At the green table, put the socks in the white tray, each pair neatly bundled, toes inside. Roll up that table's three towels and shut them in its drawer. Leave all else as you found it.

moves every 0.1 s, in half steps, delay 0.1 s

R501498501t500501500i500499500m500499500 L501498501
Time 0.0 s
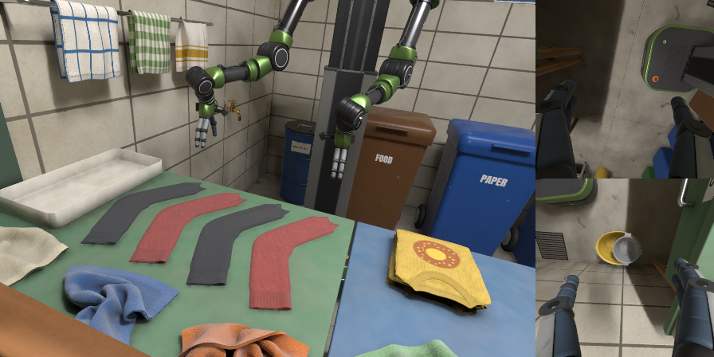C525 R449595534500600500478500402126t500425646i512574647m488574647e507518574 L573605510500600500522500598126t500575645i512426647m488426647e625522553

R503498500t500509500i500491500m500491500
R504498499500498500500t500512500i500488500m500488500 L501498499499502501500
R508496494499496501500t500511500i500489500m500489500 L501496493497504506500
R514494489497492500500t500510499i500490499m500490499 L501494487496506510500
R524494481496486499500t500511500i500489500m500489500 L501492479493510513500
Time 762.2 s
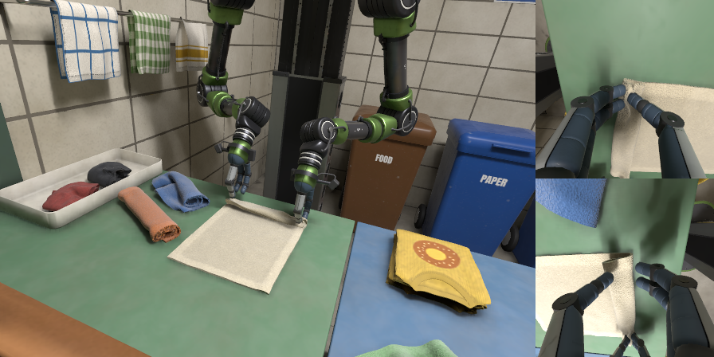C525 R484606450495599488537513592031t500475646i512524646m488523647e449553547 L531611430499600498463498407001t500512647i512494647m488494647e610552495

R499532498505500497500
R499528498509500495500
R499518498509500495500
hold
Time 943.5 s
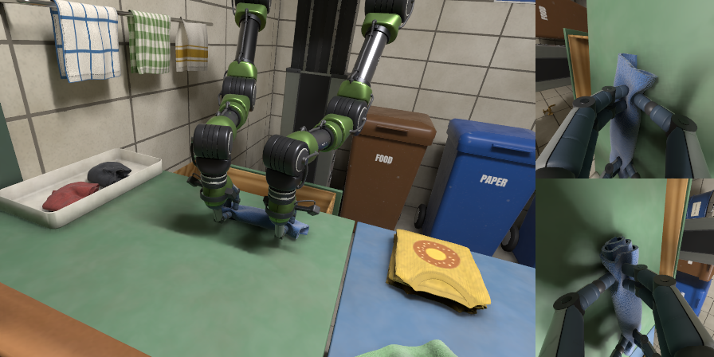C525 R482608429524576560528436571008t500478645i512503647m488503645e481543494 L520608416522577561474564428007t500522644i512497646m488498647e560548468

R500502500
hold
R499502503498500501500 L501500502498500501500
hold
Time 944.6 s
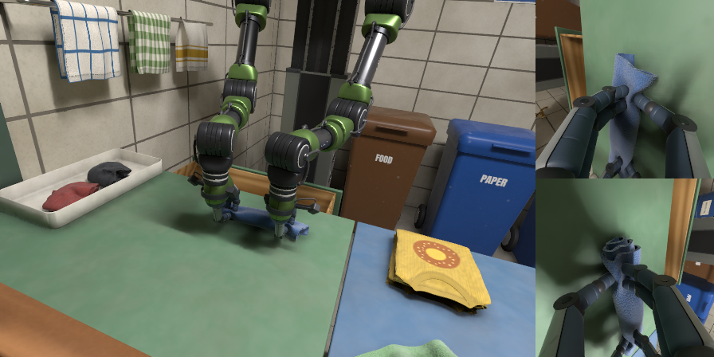C525 R482608428522580556529440574008t500478645i512504647m488503645e482545496 L520608416520580556473560425007t500522644i512497646m488498646e562549470

R495508491468500512500t500503500i500512499m500513501 L497508495470506511500t500497501i500487500m500486500
R494506488463500515500i500513500m500514501 L496506488463506515500t500498501i500486500m500486500
R494504483459500517500t500501501i500511500m500512501 L494504485459504517500i500488501m500487500
R493500481457500517500i500508500m500509501 L494500480456502516500i500491501m500491500
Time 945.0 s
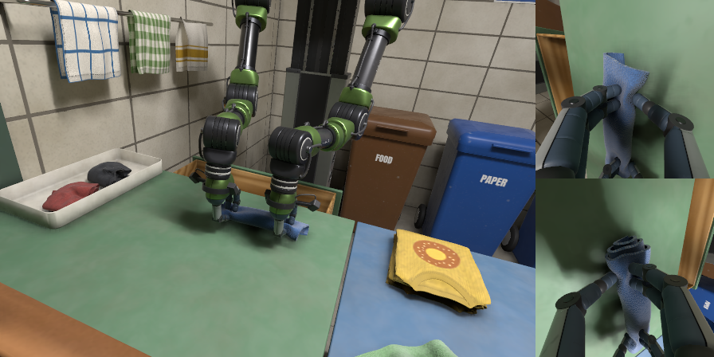C525 R481609425516590540533457584019t500481645i512517647m488517646e483550504 L519609414515590540467543416019t500519645i512483646m488484646e566554478

R492494480455500518500i500505499m500506500 L493496481456500516500m500494500
R492486484459500517500m500503500 L494486483459500517500
R495478487463500515500 L495480487463500515500
R497470495471500510500i500499500m500498500 L499470494472500512500i500502500m500502500
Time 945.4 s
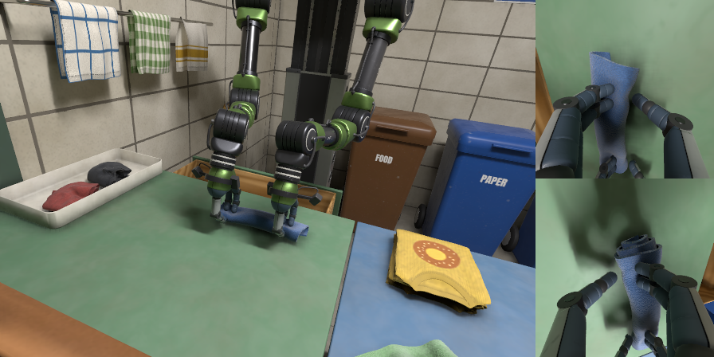C525 R480608422507598518536480591025t500481646i512522646m488523647e485555514 L518608410507598518464520409025t500519645i512477647m488477646e571558486

R500464500480500508500i500498501m500497500 L500464500481500507500
R503462505487500505500i500497501m500496500 L503462505487500505500i500503499m500503500
R503466510490500503500i500497501m500496500 L503466510490500503500i500503499m500503500
R506474515492500502500 L506474515490500503500i500503500m500503500
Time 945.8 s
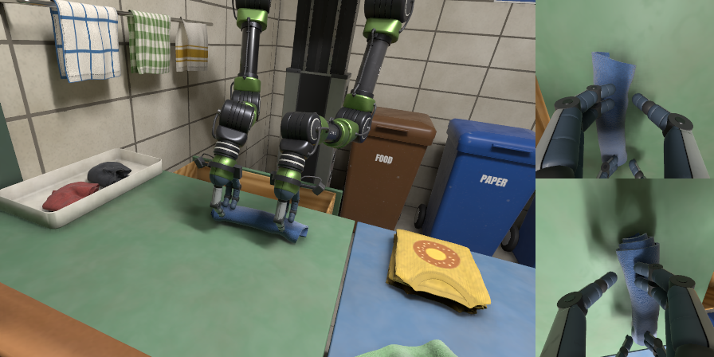C525 R480602422504600509537491593022t500481646i512520647m488520647e485557519 L518602410504600509463510407022t500519645i512480646m488480646e573559490

R507482519491500505500i500498500 L506482520491500505500
R511488526491500505500 L509490527491500505500
R513494534491500505500 L512492532491500505500
R516494539488500504500 L517496541490500503500
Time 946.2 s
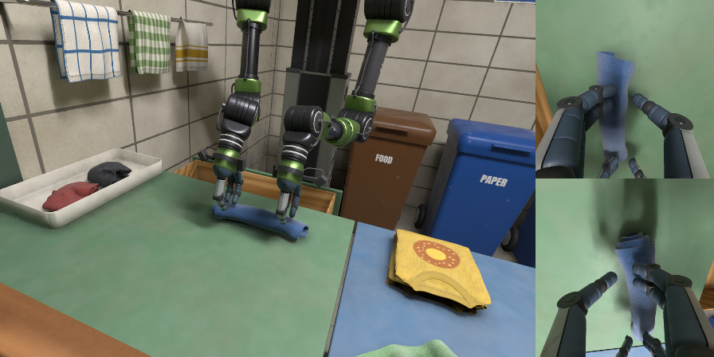C525 R481600425501600504537496593020t500481646i512518647m488518647e486559525 L519600413501600504463504407020t500519645i512482647m488482646e577561495

R516496544488500504500 L518496545488500504500
R516498539 L517498541
R512498532495500503500 L512498532493500504500
R507500519496500502500
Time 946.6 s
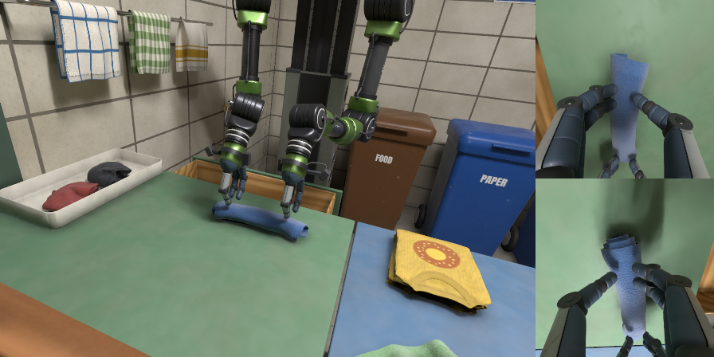C525 R483599431500600499537502593020t500481646i512518647m488518647e486561533 L522600420499600498463498407020t500519645i512482647m488482646e582562502

R503500510
hold
hold
R505502509495500503500t500497500i500503500m500503500 L503502505494500501500t500505500i500496500m500496500
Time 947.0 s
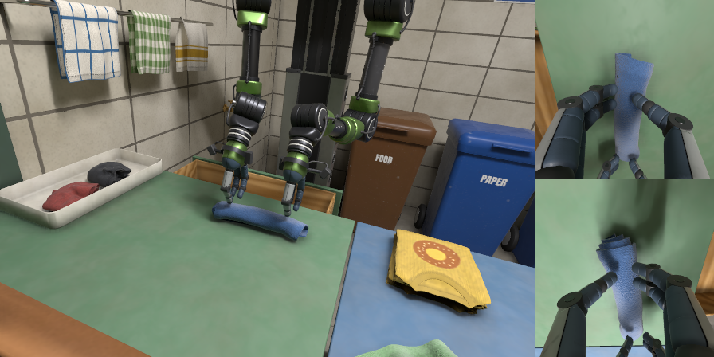C525 R484600432499600498537503593020t500481646i512518647m488518647e486561534 L522600420499600498463497407020t500519645i512482647m488482646e583562503

R508506516488500504500t500491500i500509500m500509500 L505504511488500504500t500510500i500491500m500491500
R511512521483500506500 L507512514483500506500t500509500i500491500
R512518523481500507500 L507520514481500507500
R507526519485500506500 L505526511485500506500
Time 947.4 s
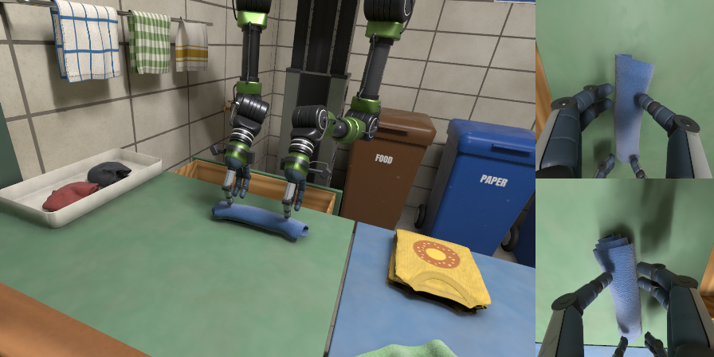C525 R485601434496599490537510592036t500473646i512526647m488526647e486562541 L523601422496599490464490407037t500528645i512474647m488474646e587562508

R504534512488500504500 L504534507488500504500
R502540504 L502540504
R501544502496500502500 L500542500496500502500
R500538500 L500538500
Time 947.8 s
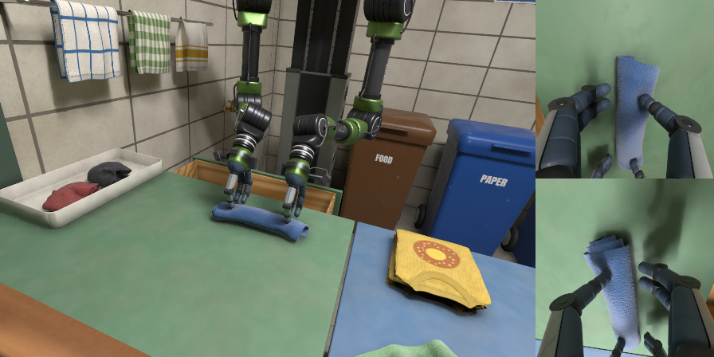C525 R485607435494599486536515592038t500472646i512527647m488527647e486562545 L523607422495599486464485408039t500529645i512473647m488473646e589562511

R500528500 L501530502
R499518503
Rt500499500 L501510502t500499500
R499508503t500499500
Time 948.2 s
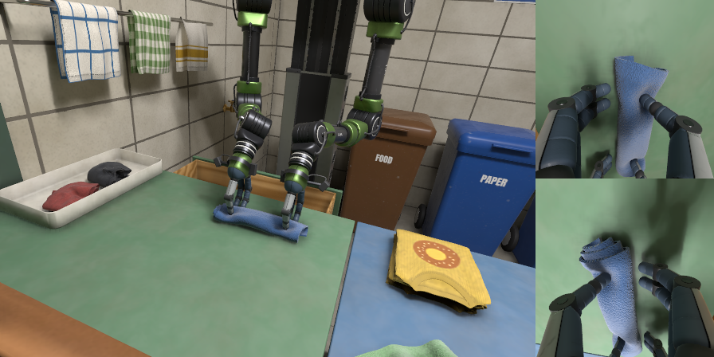C525 R485610435494599484536517592038t500472646i512527647m488527647e486562546 L523611422494599485464484408039t500529645i512473647m488473646e590562511

hold
Rt500499500
Rt500499500
Rt500504500i500494500m500495500 L503504501t500495500i500505500m500504500
R497504499 L501502497
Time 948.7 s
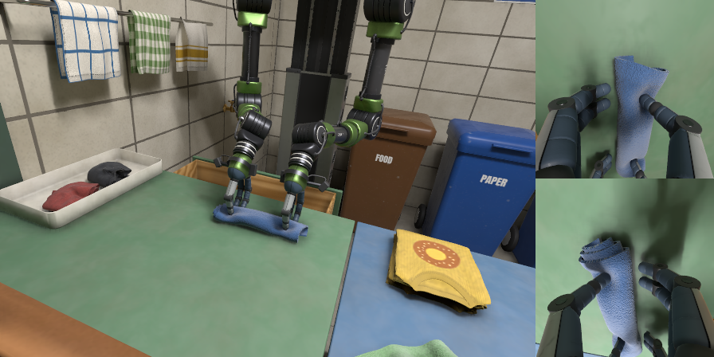C525 R485611435494599484536517592037t500472645i512526647m488526647e486562546 L522611422494599485464483408038t500528645i512473647m488473646e590562511

R496502497i500494500m500495500 L500500496i500505500m500504500
R496502497t500504501i500494500m500495500 Lt500496500i500506500m500504500
R497502499t500504501i500494500m500495500 L501500497t500496500i500505500m500504500
R497502499t500504501i500494500m500495500 L501500497t500496500i500506499m500504500
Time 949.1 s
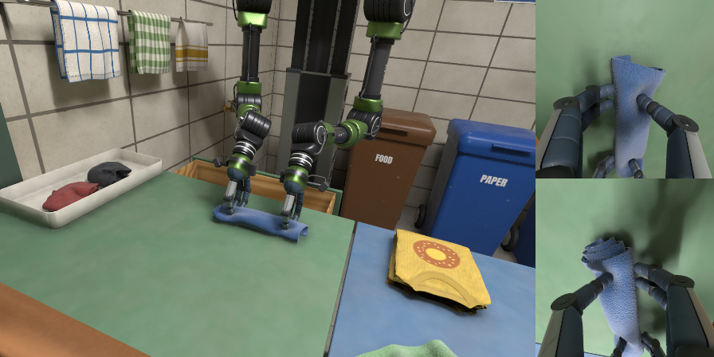C525 R485610434494599484536517592026t500476646i512519647m488520647e486562545 L522610421494599485464483408028t500524645i512480647m488479646e589562511

R498502501t500505500i500494500m500494500 Lt500496500i500506499m500504500
R497502499t500506500i500493500m500494500 L501500497502500499500t500496500m500504500
R498502501504500498500t500501499i500493499m500494499 L501500497504500498500t500501500i500505500m500504500
R497500499505500497500i500492499m500493499 L501498497t500501500i500505500m500504500
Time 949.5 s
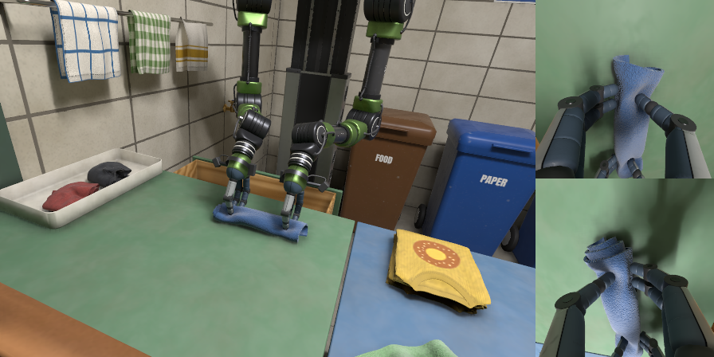C525 R485610434494599485536517592019t500478646i512514648m488516647e486562544 L522610420494599485464484408023t500523645i512483647m488483646e588562510

R497500499506500499500i500492499 L499498498505500497500i500505500m500505500
R499500498506500499500t500501500m500494500 L499498498505500497500i500506499m500505500
R499500498508500498500t500501500i500493499m500494500 L499498498505500497500i500507499m500505500
Rt500501500i500493499m500494499 L500498500505500497500i500507499m500506500
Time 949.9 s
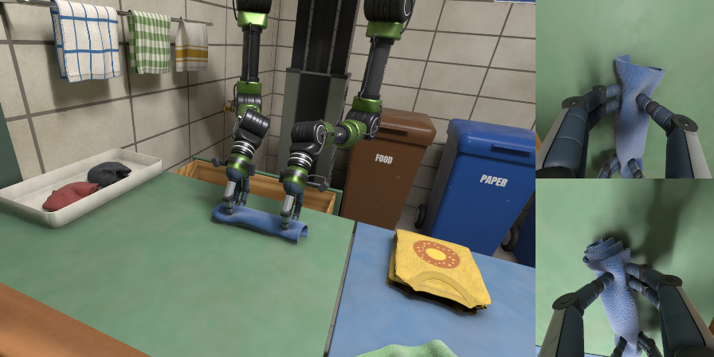C525 R485610433495599488536513592017t500476646i512509648m488512648e486562542 L522610420495599488463487408021t500525645i512486647m488486647e587562509

R498500501505500497500t500501500i500493499m500492499 L500500500505500497500i500507499
R498502501i500492499 Li500507499m500506499
Rm500493499 Lt500499500i500507499m500507499
Rm500492499 Lt500499500i500508499m500507499
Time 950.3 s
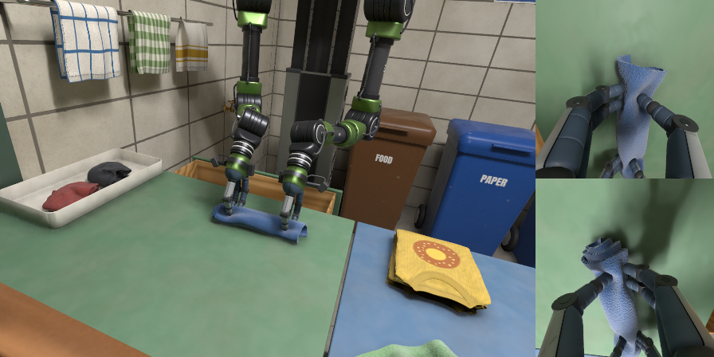C525 R485609433496599489536511592015t500474646i512505648m488508648e486562541 L522610420496599490463489408019t500526646i512490648m488490647e586562508

Rt500504499i500495498m500496498 Lt500499500i500508499
Rt500509497i500492496m500493496 Li500509498m500507499
Rt500514496i500489495m500491495 Lm500507499
Rt500515496i500489495m500490496 Lt500495499i500506497m500504498
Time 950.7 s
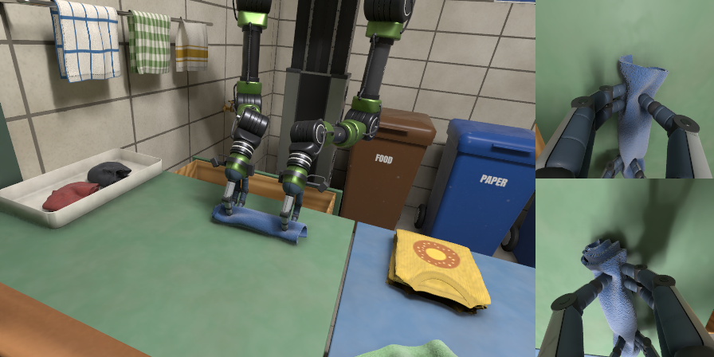C525 R485609433496599489536511592012t500475646i512503647m488505647e486562541 L522610420496599490463489408017t500528646i512493648m488494648e586562508

Rm500491496 Lt500490497i500509496m500507496
Rt500513496 L503500501t500486496i500512495m500509495
Lt500486496i500511495
R500500504 L503498501
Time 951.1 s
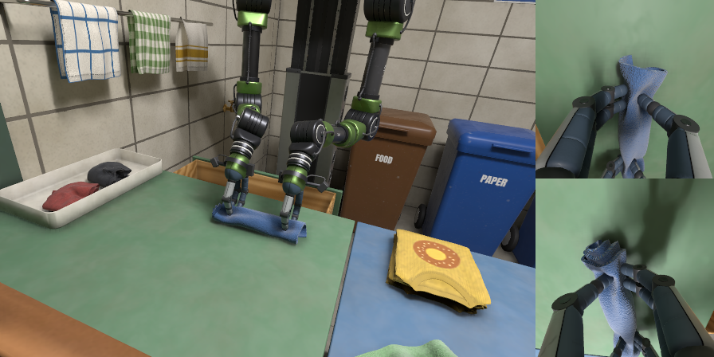C525 R484609433496599489536511592011t500476645i512503647m488504646e486562541 L522610420496599490463489408012t500525645i512496647m488496646e586562508

R500496504 L501494502500500500500
R501484506500500500500 L502482504498500501500
R502468513496500502500 L503466510496500502500
R505450522495500503500 L503448519495500503500
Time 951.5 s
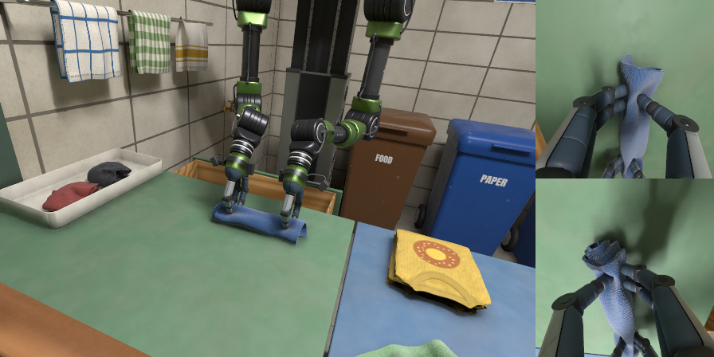C525 R485607433496599489536512592010t500476645i512502647m488504646e486562542 L522608420496599489463488408011t500525645i512496647m488496646e587562508

R506434538493500504500 L506434533493500504500
R510428555493500504500 L510428554492500502500
R514432576 L515432573492500502500
R518442592495500503500 L517442590
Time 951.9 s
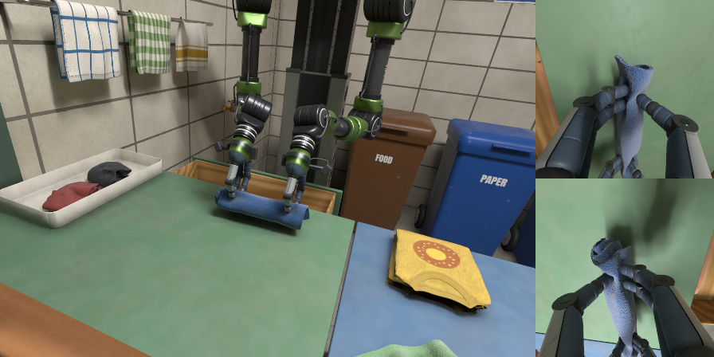C525 R486597441494599485536516592010t500476645i512502647m488504646e486562549 L523597427494599485463484408011t500524645i512496647m488496646e591562513

R520460600 L521458597
R520474604 L521474602
R524484607 L522484604
R524490609 L524490604
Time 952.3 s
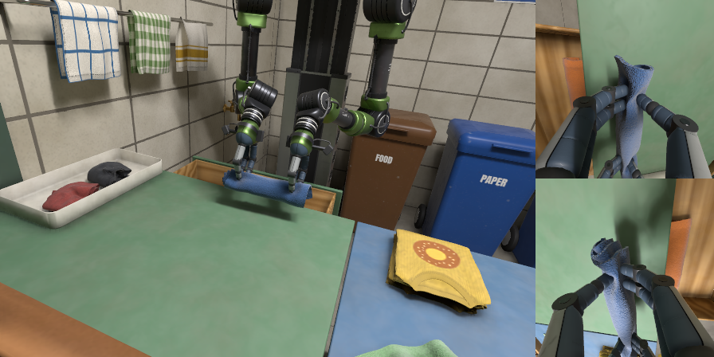C525 R489591457493598483536518592010t500476645i512502647m488504646e483561564 L526592443494598484464483409011t500524645i512497647m488496646e602561520

R524494609 L525494606
R525498611 L528498607
R527506610 L529506609
R530516611 L528516607
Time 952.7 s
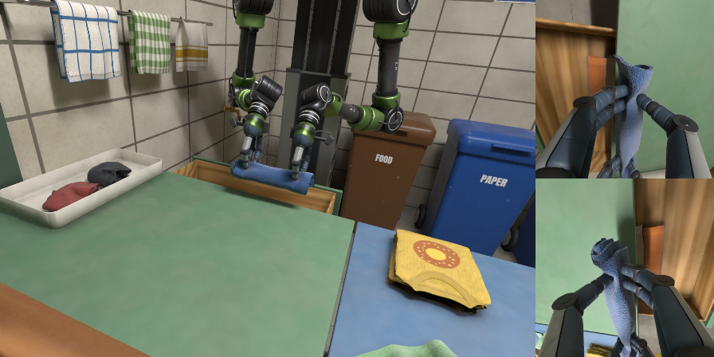C525 R494591475493598483536518592010t500476645i512502647m488504646e475557579 L530591460494598484464482409011t500524645i512497647m488496646e616557523

R528530607 L529530604
R526544599 L529542595
R522556583 L524556582
R518570565500500500500 L519570564498500501500
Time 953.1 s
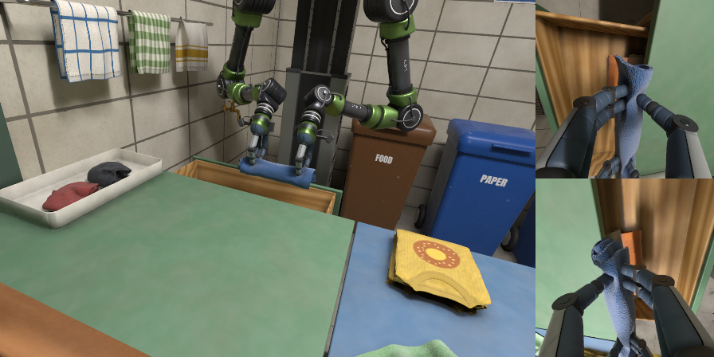C525 R498597491493598483536518592010t500476645i512502647m488504646e461551588 L535597476494598484464482409011t500524645i512497647m488496646e629553517

R512588550496500502500 L513588547496500502500
R509600536494500501500 L510602533495500503500
R505606522492500502500 L506606520493500504500
R501600511492500502500 L504600512493500504500
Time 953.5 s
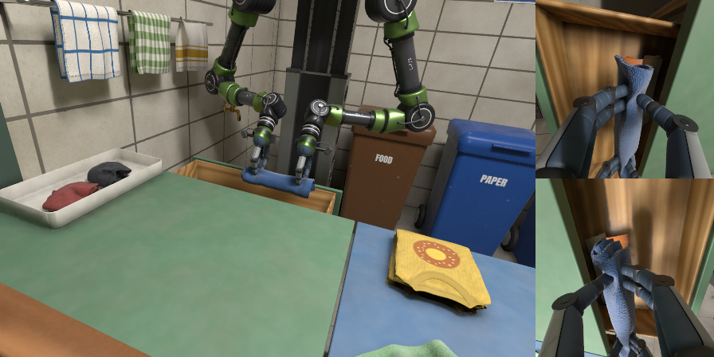C525 R500612498492598481536521591010t500476645i512502647m488504646e451549586 L536612483493598481464479409011t500524645i512497647m488496646e633551510

R500586504 L502586504495500503500
R501566502496500502500 L503566501495500503500
R500544500496500502500 L502544499
R500526500 L500526500
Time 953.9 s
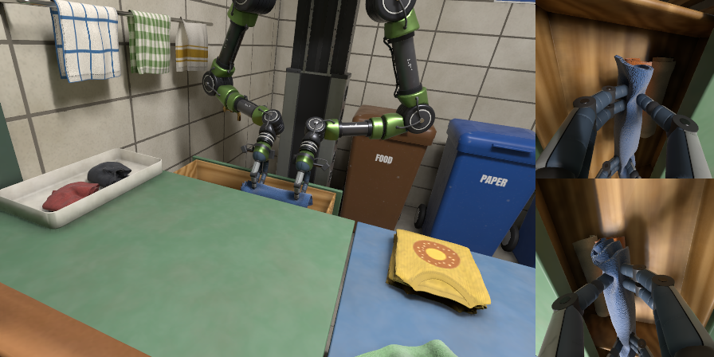C525 R500624498491597478536524590010t500476645i512502647m488504646e451550583 L537624483491597478464476410011t500524645i512497647m488496646e631552508

hold
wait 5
R500500500 L502500499
hold
hold
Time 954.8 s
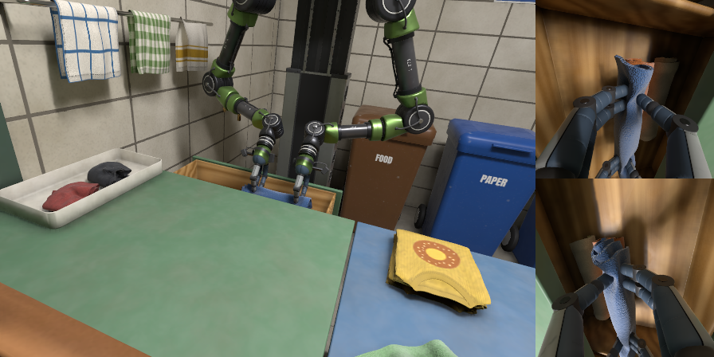C525 R500626498491597477535524590010t500476645i512502647m488504646e451550582 L537626483491597477464476410010t500524645i512497647m488496646e631552508

hold
R500502500 L500502500498500501500
R500506500498500501500 L500506500
R498516501495500503500 L500516500495500503500
R501524502492500502500 L501524502493500504500
R502534504490500503500 L502534504490500503500
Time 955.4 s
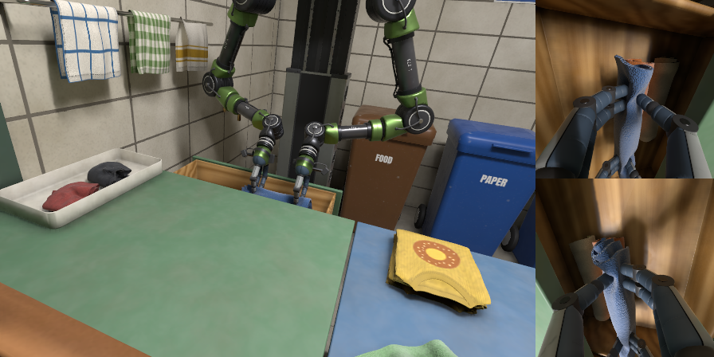C525 R500627498490597476535526590010t500476645i512502647m488504646e451550581 L537627483490597476464474410010t500524645i512497647m488496646e630553507

R504538507492500502500 L504538507492500502500
R505540513493500504500 L506540512494500501500
R507540519 L510540520496500502500
R508538525498500501500 L510538524
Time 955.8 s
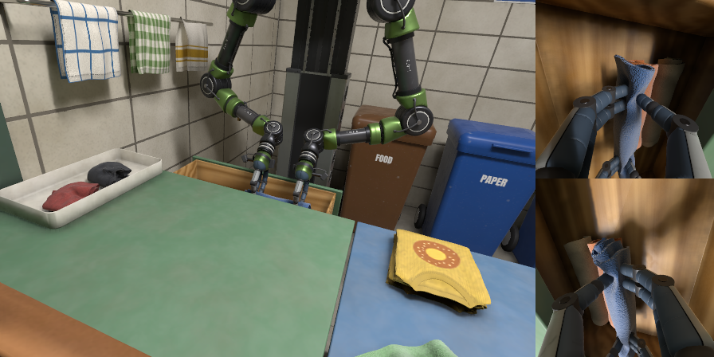C525 R500633499489595472535530589009t500476645i512502647m488504646e449551576 L537633484489595472465470411010t500524645i512497647m488497646e628553504

R509538527504500498500 L511538526502500499500
R511532530509500495500 L512532528508500498500
R512526532515500494500 L514526531515500494500
R513522534520500492500 L516522535520500492500
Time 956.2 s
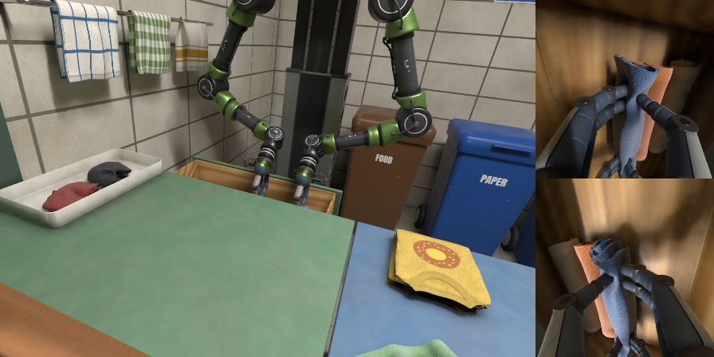C525 R502639503490596474535528589009t500476645i512502647m488504646e448552572 L539639488489596473464471411010t500524645i512497647m488497646e627554501

R514520536524500490500 L514520536524500490500
R512520532526502489500 L512520532526500489500
R509520527524500490500 L511520526524500490500
R507516519519500493500 L507516519519500493500
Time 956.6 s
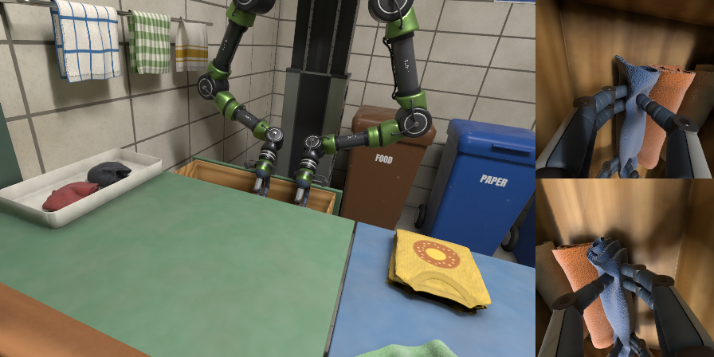C525 R504643509495599486536515592009t500477645i512502647m488504646e449552574 L541643494495599486463485408010t500523645i512497647m488496646e627554502

R505512511512500496500 L506512512513500495500
hold
R502504504
R499502503502500499500
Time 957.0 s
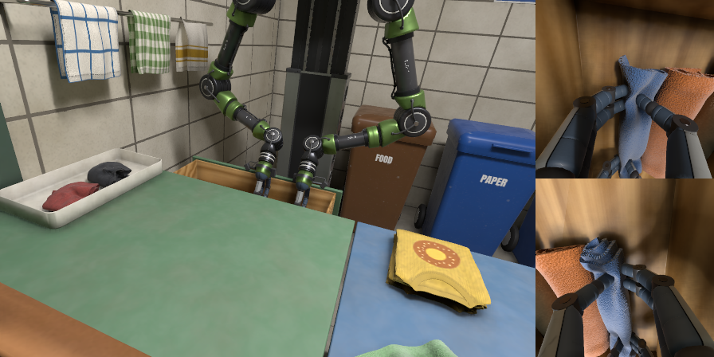C525 R505644511497600492537508593009t500477645i512503647m488504646e450552575 L542645496497600493463492407010t500523644i512496647m488496647e627554503

hold
hold
Lm500508496
hold
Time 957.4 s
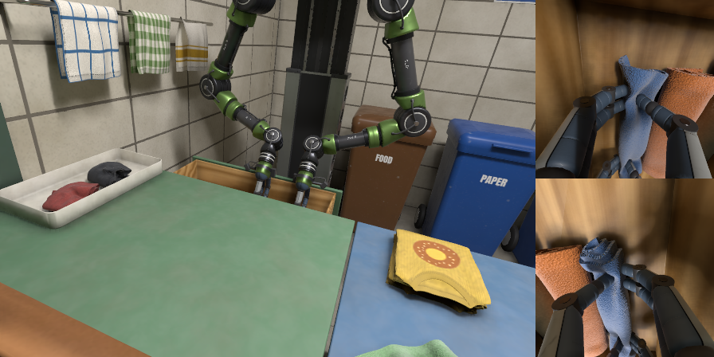C525 R505644511497600493536508593009t500477645i512503647m488504647e450552575 L542645496497600493463493407010t500523644i512496647m488496647e627554504

R500502500 L501502497
R497502495 L498502492
R494504488502500499500 L495502487502500499500
R492504484504500498500 L494502483
R492504484 L494502483504500498500
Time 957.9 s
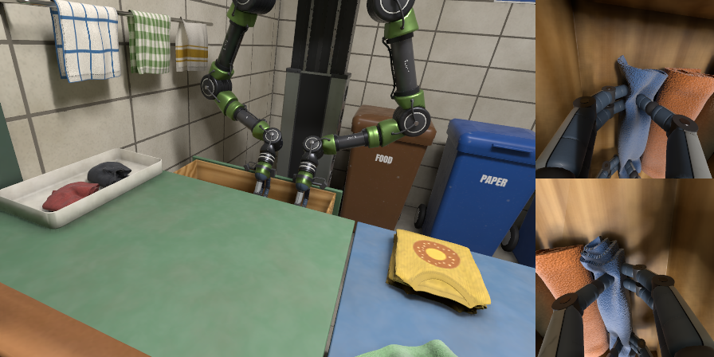C525 R504645509498600494536507593009t500477645i512503647m488504646e452552577 L541645494497600494463493407010t500523644i512496647m488496647e627554506

R494502488
hold
hold
hold
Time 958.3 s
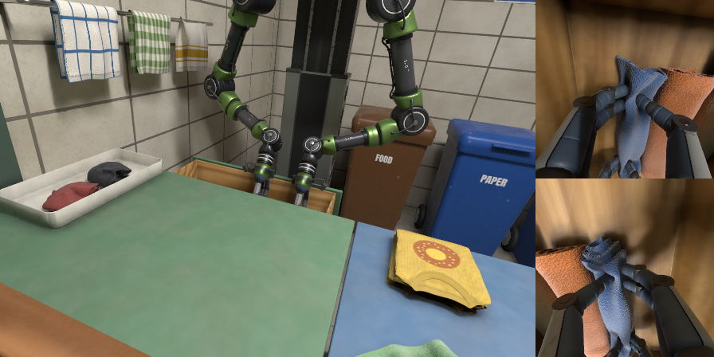C525 R504645508498600494536506593009t500477645i512503647m488504647e454552579 L541645493498600495463495407009t500523644i512496647m488496647e627554508

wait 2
R500500500t500510498i500493496m500494497 L500498500t500492498i500507496m500506497
R500498500t500506499i500503498m500503499 L500496500t500495500i500497499m500497499
R500496500t500502500i500514499m500513500 Lt500498501i500487500m500487500
Rt500500501i500516499m500515500 Lt500500501i500484500m500485500
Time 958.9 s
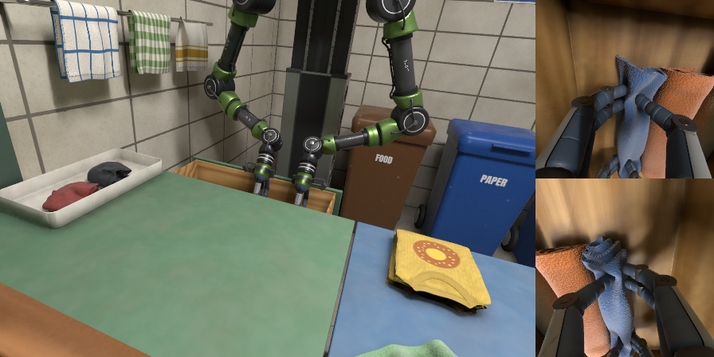C525 R504644508498600494536506593014t500479645i512509647m488510647e453552579 L541644493498600495463494407014t500521645i512491647m488490647e627554508

Ri500515499m500513500 Li500486499m500486500
R498498501t500499501i500510499m500509499 L500498500t500501501
R500486500i500503500m500503500 L500486500i500497500m500497500
R500472500m500499500 L500470500t500501501
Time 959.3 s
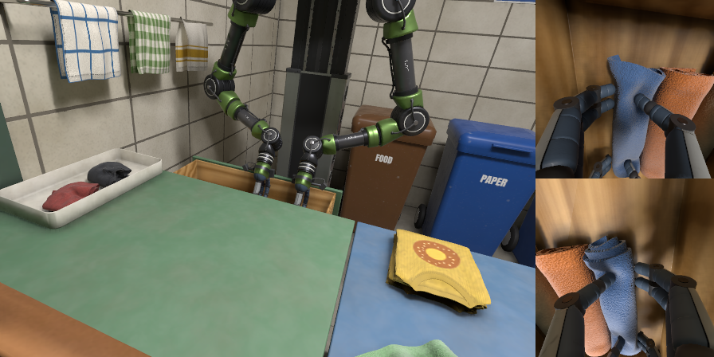C525 R504643508498600494536506593027t500478645i512523646m488523646e453552579 L541644493498600495463495407027t500522645i512478646m488478647e627554508

R500456500 L499454498498500501500m500501500
R499444498498500501500t500499500i500499500 L499442498496500502500t500501500i500501500m500501500
R499436498496500502500i500499500 L499436498
R499432498495500503500 L499432498496500502500t500500499
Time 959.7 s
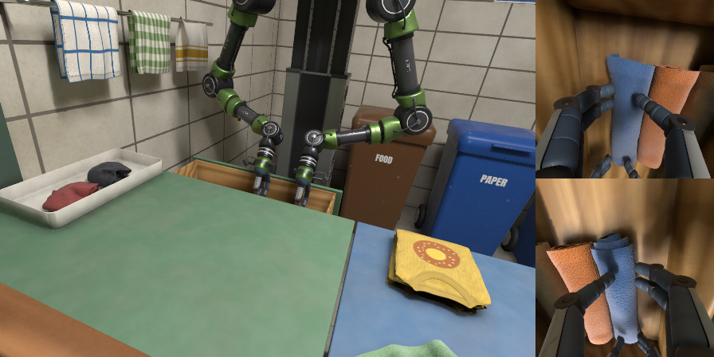C525 R503636508498600494536507593027t500478646i512522646m488521647e451550581 L541635492497600494463493407027t500523646i512478647m488479647e630553507

R500432496 L499432498496498502500
R498434496496500502500 L498434496494500501500
R498440496496500502500t500501500 L498440496
R498448496 L498448496496500502500
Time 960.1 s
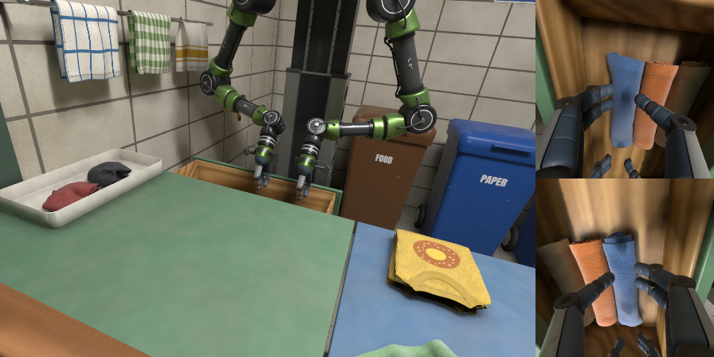C525 R503625507497600491536509593026t500477646i512521646m488521647e448549582 L540625492497600491463490408027t500522645i512479647m488479647e632551506

R501462497 L501462497
R499476498498500501500 L499476498
hold
R500494500
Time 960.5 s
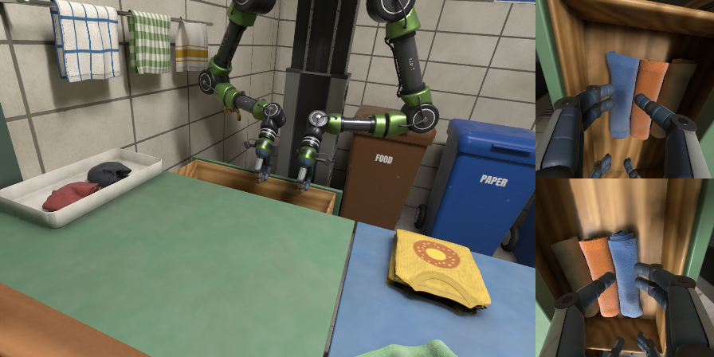C525 R503620506497599490536510593025t500478646i512521646m488521647e447548583 L540620491496599490463490408027t500522645i512479647m488479647e633551506

R500498500 L500498500
hold
hold
R500498500500502500500t500501500i500499500m500499500 Lt500509501i500491500m500491500
L502496499t500517501i500483500m500483500
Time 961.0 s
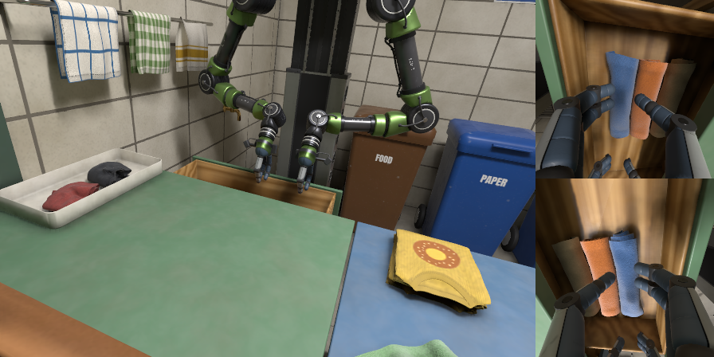C525 R503620506496599490536511593025t500478646i512521646m488521647e447548583 L540620491496599490463490408029t500524645i512477647m488477647e633551506

R500494500502506499500 L504492498t500520500i500480500m500480500
R500488500504508495500 L505488497
R497482499506514495500 L509482495500498500500
R495476498509518491500 L514476493
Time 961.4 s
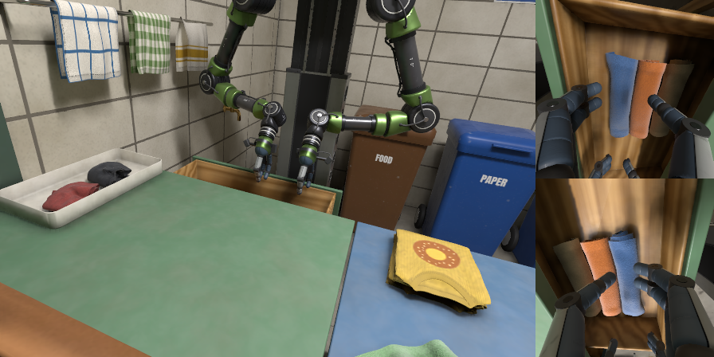C525 R503618506498600492540508591024t500479646i512520646m488520647e449548584 L541618491496599490464490407067t500543645i512459647m488459647e634550506

R495470498510524488500 L520468490500496500500
R494466496511528486500 L523464488
R494468496510534484500 L527462486500494500500
R495472496507538483500 L529464483499494498500
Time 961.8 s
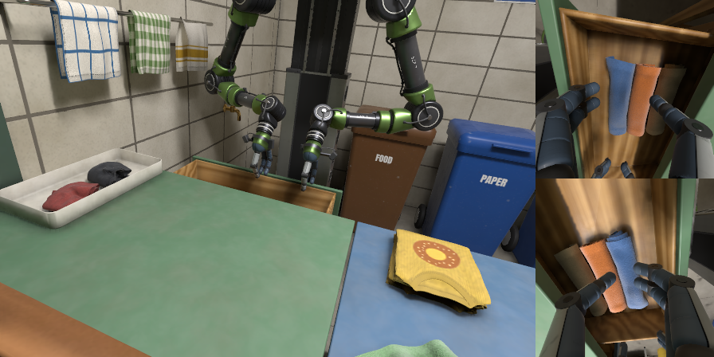C525 R502613506504600497554500584024t500479646i512520646m488520647e454549588 L544613489496599491465490407069t500544645i512458647m488458647e638548508

R494478496504540482500 L533468481497492499500
R495482494502542483500 L534470478498492501500
R495484494500544482500 L536474477498492501500
R494484492498546483500 L536474477498490501500
